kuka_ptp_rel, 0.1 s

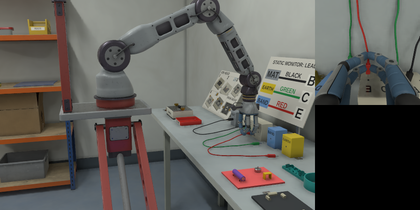R joints 91 60 89 0 32 -92, 175 -611 47, 0 1 -100, 100 2 0, 0, tips 19 -3 146, 18 6 146, -18 11 146, -18 -9 145. Torso joints 559. Base. Camera -1064 131 467, 95 -24 -20, -25 -97 -2

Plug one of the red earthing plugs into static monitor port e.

PTP_REL {A1 -0.03, A2 0.11, A3 -0.29, A4 0.01, A5 -0.17, A6 0.00}
